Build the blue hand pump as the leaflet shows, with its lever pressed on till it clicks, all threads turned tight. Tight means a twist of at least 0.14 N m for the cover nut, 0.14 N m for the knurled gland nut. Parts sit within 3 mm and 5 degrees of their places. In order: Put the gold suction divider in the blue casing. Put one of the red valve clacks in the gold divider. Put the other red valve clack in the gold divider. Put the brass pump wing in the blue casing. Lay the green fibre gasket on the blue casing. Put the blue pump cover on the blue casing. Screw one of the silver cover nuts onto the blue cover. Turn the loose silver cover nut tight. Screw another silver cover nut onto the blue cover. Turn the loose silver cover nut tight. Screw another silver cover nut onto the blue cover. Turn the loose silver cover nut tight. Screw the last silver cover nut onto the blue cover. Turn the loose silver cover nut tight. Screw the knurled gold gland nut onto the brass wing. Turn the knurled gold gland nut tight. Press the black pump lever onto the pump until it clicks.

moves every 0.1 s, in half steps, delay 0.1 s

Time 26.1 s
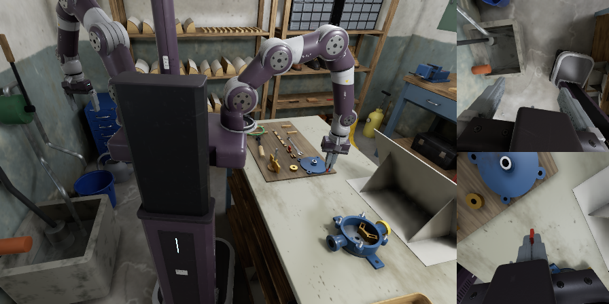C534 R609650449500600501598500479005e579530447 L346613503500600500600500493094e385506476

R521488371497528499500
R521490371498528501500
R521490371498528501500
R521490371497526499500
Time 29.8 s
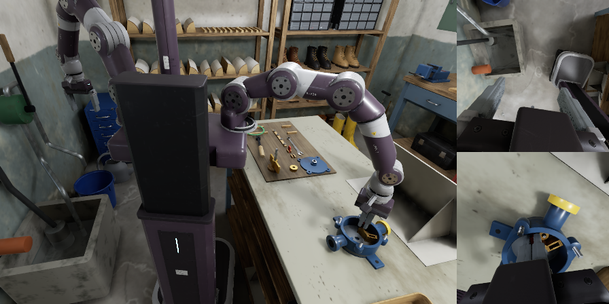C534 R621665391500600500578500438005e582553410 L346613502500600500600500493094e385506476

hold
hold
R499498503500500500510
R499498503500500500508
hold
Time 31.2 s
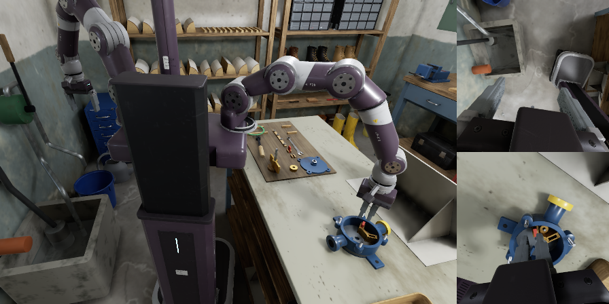C534 R621654394501600500580500440013e580545412 L346613502500600500600500493094e385506476

R477480623498476501500
R476494633501474502500
R473502635501474502500
R473502635501474502500
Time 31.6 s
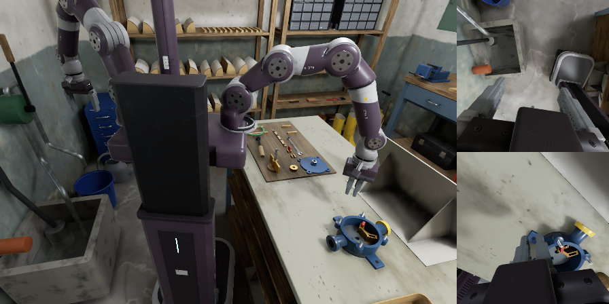C534 R616651418500600499589499454013e580535425 L346613503500600500600500493094e385506476

R473500635503472501500
R473500635503472501500
R469502637503474501500
R468502635503474501500
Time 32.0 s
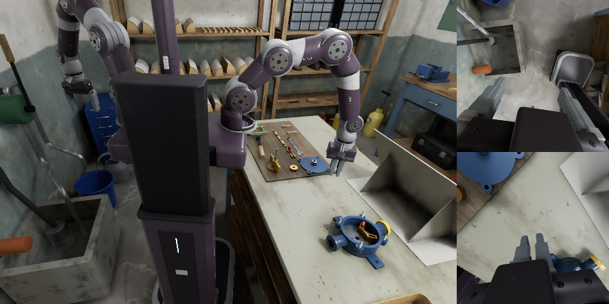C534 R610651446500600499596499472013e579532443 L346613502500600500600500493094e385506476

R467502633503474501500
R464502631503474501500e486496590 Le500502500
R456502630503472501500
R454502630503472501500
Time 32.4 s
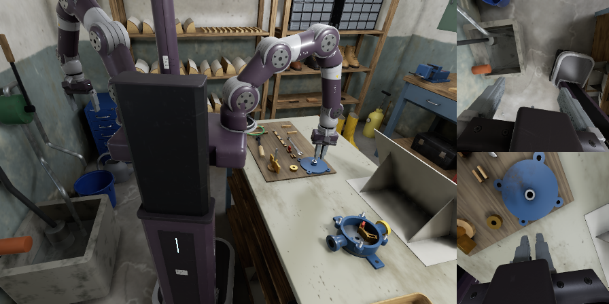C534 R603652473500600499599500490013e576531462 L346613503500600500600500493094e385506476

R450502627503474501500
R447502627503474501500
R446504620503474501500
R450508611503476501500
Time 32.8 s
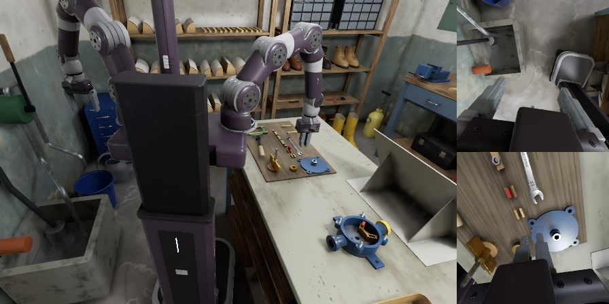C534 R593652499500600499600500509013e570532480 L346613503500600500600500493094e386506476

R462522585503482501500
R475536556501488502500
R487546529
R495546512503498501500
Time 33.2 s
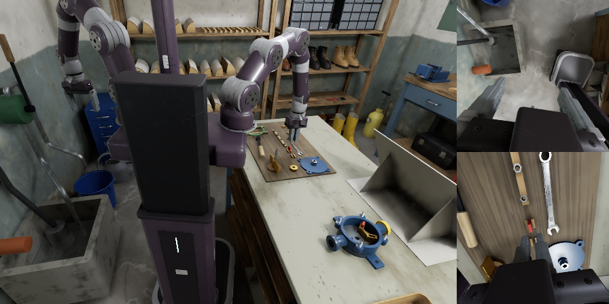C534 R586658515500600499598500520013e564537492 L346613503500600500600500493094e386506476

R499528503
R499510498
hold
hold
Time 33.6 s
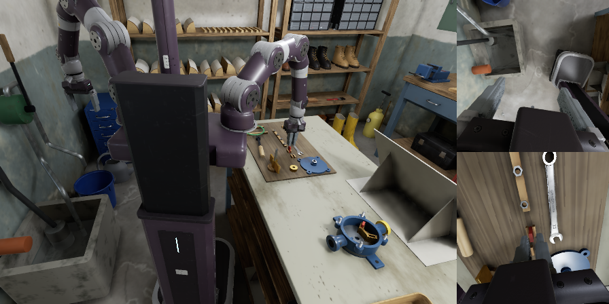C534 R585663516500600500598500521013e565543494 L346613503500600500600500493094e386506476

R499498498
hold
R500498496
hold
hold
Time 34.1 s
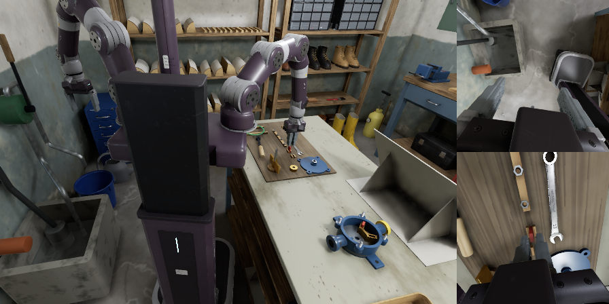C534 R585663515500600500598500521013e565542494 L346613503500600500600500493094e386506476

hold
R499506494
R497516490
R498524492
R498524497
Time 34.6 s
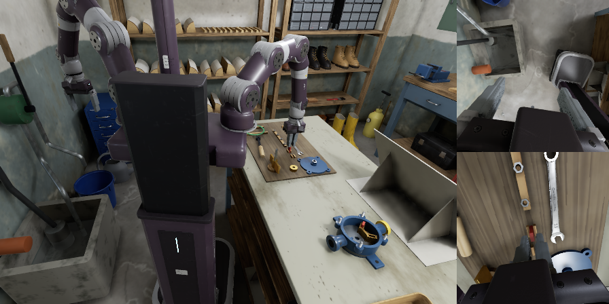C534 R585665514500600500598500521013e565544494 L346613503500600500600500493094e386506476

R499516498
hold
hold
hold
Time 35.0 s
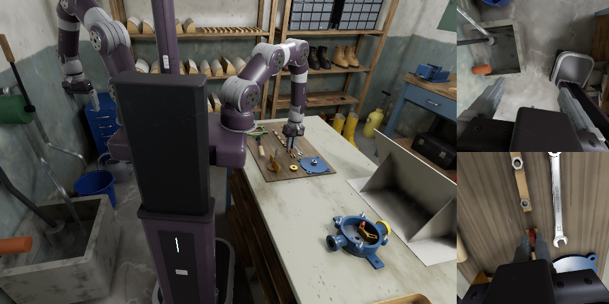C534 R585668514500600500598500521013e566547495 L346613503500600500600500493094e386506476

R499498498500500500487
hold
hold
hold
hold
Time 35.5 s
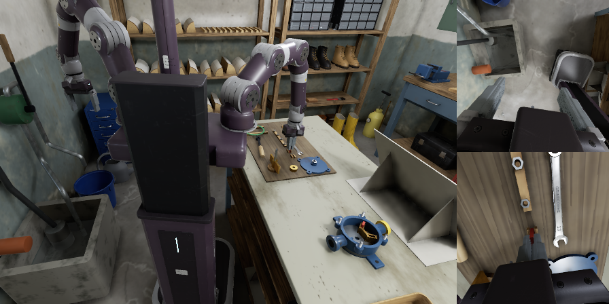C534 R585668514500600500598500521005e566547495 L346613503500600500600500493094e386506476

hold
R501480497
R501460497
R504442491500504500500
R510434478500510500500
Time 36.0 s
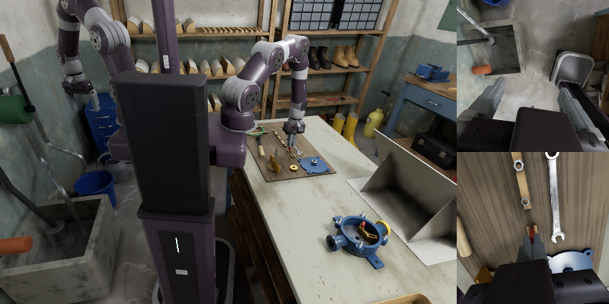C534 R585663514500600500598500520005e565543494 L346613503500600500600500493094e386506476

R526444443500526500500
R544464406500542500500
R555480384500554500500
R557488376498558501500
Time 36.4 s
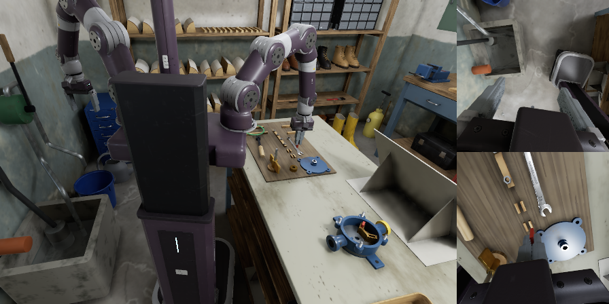C534 R591653501500600501600500498005e567533485 L346613503500600500600500493094e386506476

R556490374498558501500
R552490372497558499500
R546490370497558499500
R541490369497560499500
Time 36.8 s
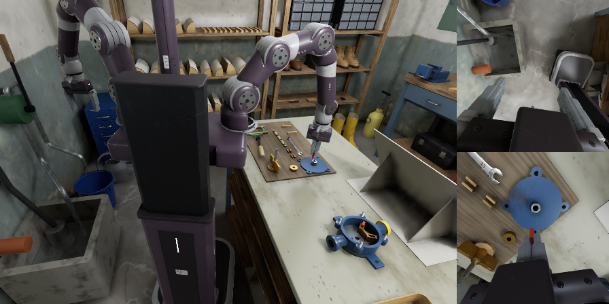C534 R602651475500600501591501458005e575531467 L346613503500600500600500493094e386506476

R537490366497560499500
R533490367497558499500
R530492366497558499500
R526492364497560499500
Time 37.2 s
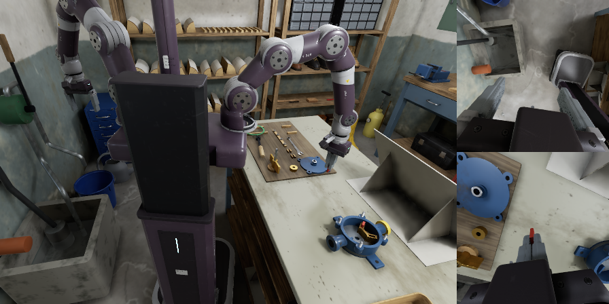C534 R610649448500600501566501425005e578530449 L346613503500600500600500493094e385506476

R524490365497560499500
R523490366498558501500
R523490366498558501500
R523492366497560499500
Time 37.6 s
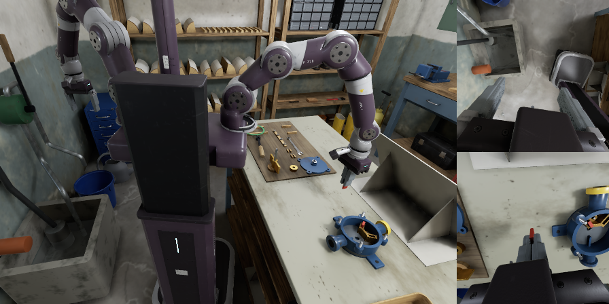C534 R615648421499600501530501404005e579531431 L346613502500600500600500493094e385506476

R524490365497558499500
R524492367497558499500
R520498381498552497500
R518510401498544492500
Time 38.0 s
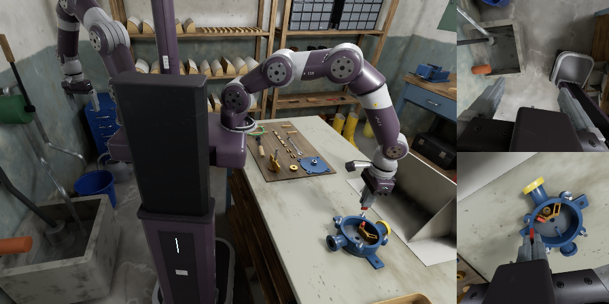C534 R620646394499600501488501401005e578537415 L346613502500600500600500493094e385506476

R514528434495530487500
R512542461493518481500
R509548483492508479500
R504544495493502481500
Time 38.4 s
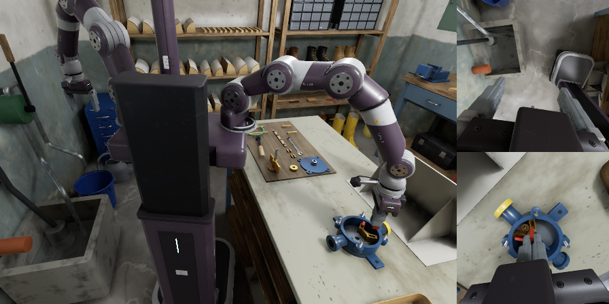C534 R623651382507600498471500404005e577544407 L346613502500600500600500493094e386506476

R503528501495500487500
hold
hold
hold
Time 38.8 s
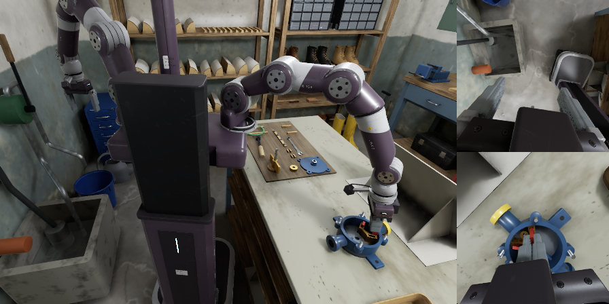C534 R624657381516599495470500405005e577547406 L346613502500600500600500493094e386506476

hold
hold
R499500503
hold
hold
R499498503
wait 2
R498504501
R498510504
R498510504
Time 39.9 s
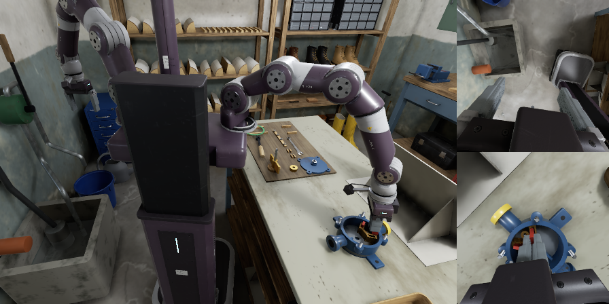C534 R624658381516599495470500405005e577547406 L346613502500600500600500493094e386506476

R499508503
R497504502
R494504501
R494502501
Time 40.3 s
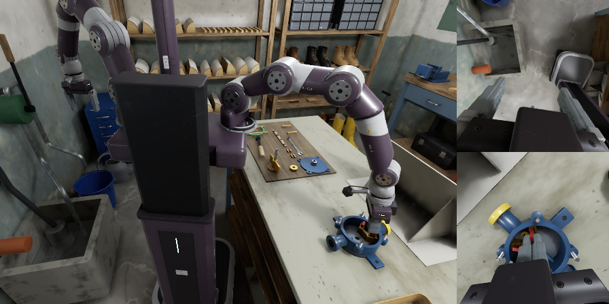C534 R624660382516599495470500405005e577548406 L346613502500600500600500493094e386506476

R497504502500500504500
R503508501504500514500
R504514500506500522500
R505518501508500521500
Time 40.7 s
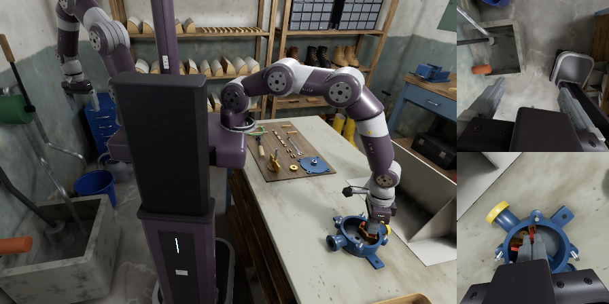C534 R623661382512599496469500405005e578550406 L346613502500600500600500493094e386506476

R504518500505500516500
R503512501502500508500
R499508503
hold
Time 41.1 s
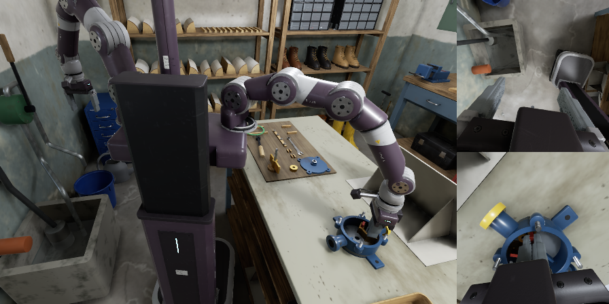C534 R624665382500600500469500405005e581559406 L346613502500600500600500493094e386506476

hold
R498500501
hold
R498500501500500500510
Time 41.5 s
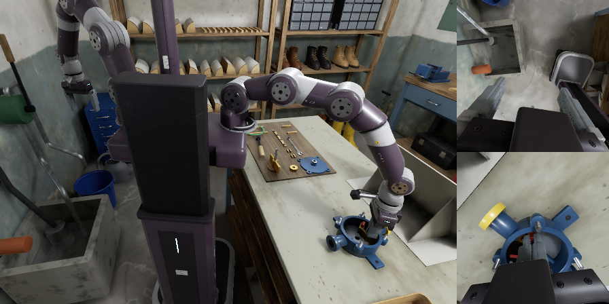C534 R624665382500600500469500405005e581559406 L346613502500600500600500493094e386506476

R498500501500500500508
hold
R501498502
hold
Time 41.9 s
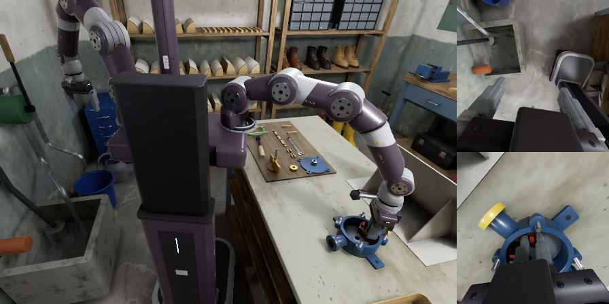C534 R624666382500600500469500405013e581559405 L346613502500600500600500493094e386506476

hold
hold
R498484501
R498468501
R495446508500498500500
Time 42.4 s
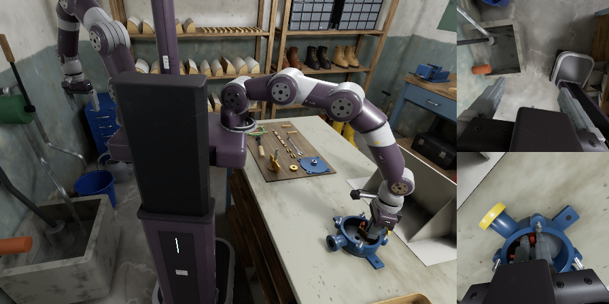C534 R624665382500600500469500405013e581558406 L346613502500600500600500493094e386506476

R487432522500496500500
R465436555500492500500
R443452587500488500500
R430464606501484502500
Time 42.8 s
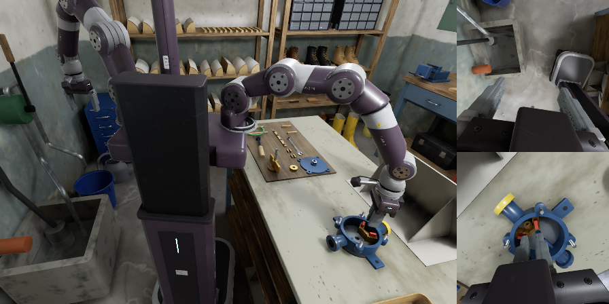C534 R621653387501600500472500404013e579545409 L346613502500600500600500493094e386506476

R427472613501482502500
R426476614501482502500
R424476615501484502500
R424476615502484503500
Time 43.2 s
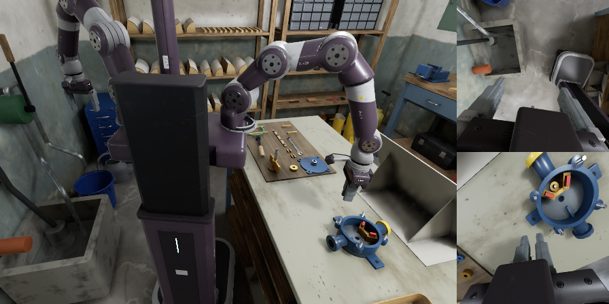C534 R606647409501600499484499401013e573529421 L346613502500600500600500493094e386506476

R425476617502482503500
R427476616503482501500
R426478614503482501500
R424478615501484502500
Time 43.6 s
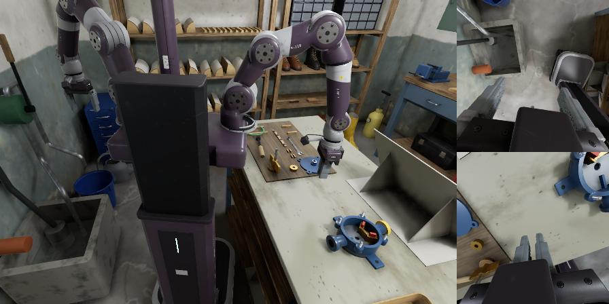C534 R591642432501600499496499400013e567519436 L346613502500600500600500493094e386506476

R424478615502484503500
R426476614504482502500
R426478614504482502500
R425478612503482501500
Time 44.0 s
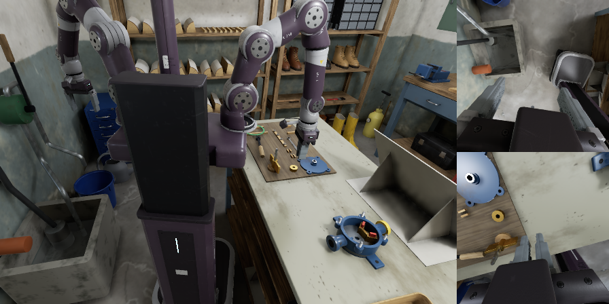C534 R576637455501600499508499400013e558512452 L346613503500600500600500493094e386506476

R429484605501484502500
R445504584502488503500
R461528560504492502500e508520560 Le500502500
R480542533
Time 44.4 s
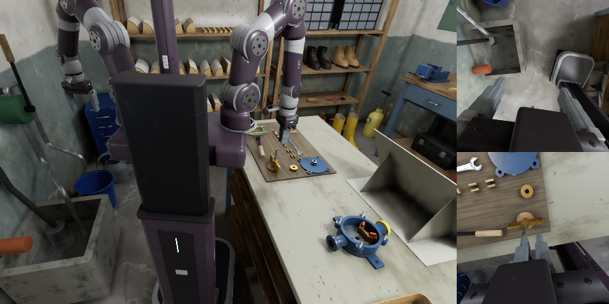C534 R562635476501600498519498402013e548510467 L346613503500600500600500493094e386506476

R492544514e523538531
R495530503e507528512 Le498500501
R497510499500498500500
hold
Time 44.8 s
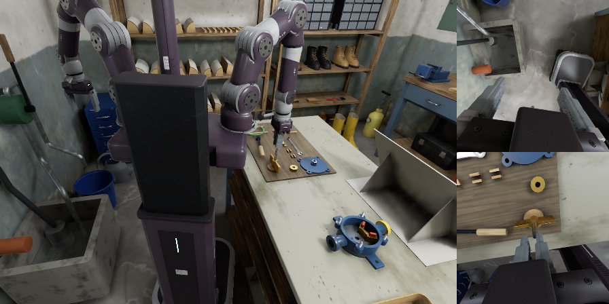C534 R559643480500600500520500402013e552516474 L346613503500600500600500493094e386507475

R499500498500500500500
R500502500500502500509
R501512497
R499522494
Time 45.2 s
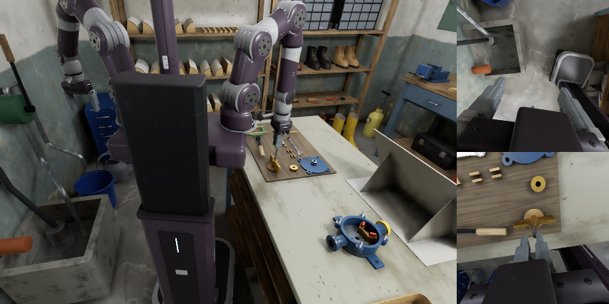C534 R559643480500600500521500402016e552516474 L346613503500600500600500493094e386506476

R500540493e527536519
R500554496e537550527
R502556499e535556528
R501548502
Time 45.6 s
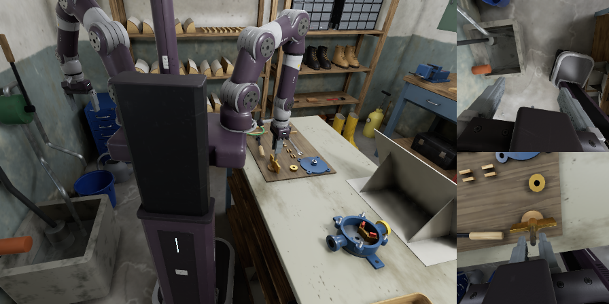C534 R559651479500600499521500402022e557524477 L346613503500600500600500493094e386506476

R500528500
R499510498
hold
hold
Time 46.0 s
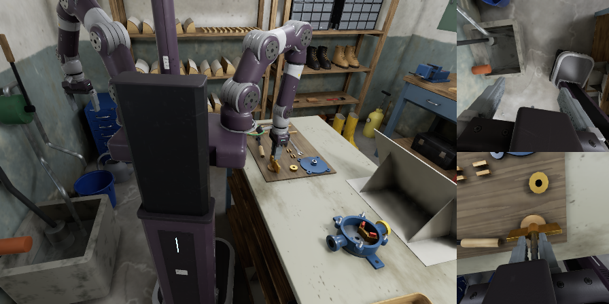C534 R559657479500600499521499402022e561530480 L346613503500600500600500493094e386507475

hold
hold
R501498497
R502498496
hold
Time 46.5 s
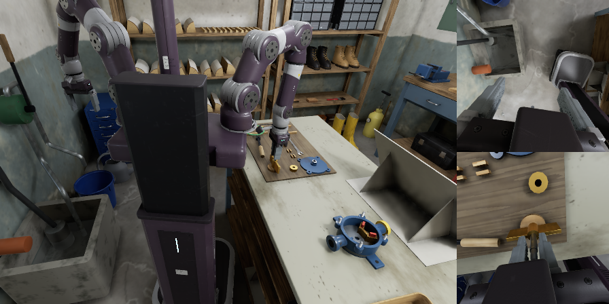C534 R559657479500600500521500402022e561530480 L346613503500600500600500493094e386507475

hold
hold
R500500500500500500478
hold
hold
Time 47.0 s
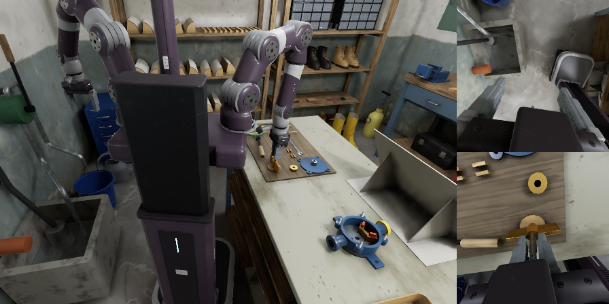C534 R559657479500600500521500402011e561530480 L346613503500600500600500493094e386507475

hold
hold
hold
R499480498
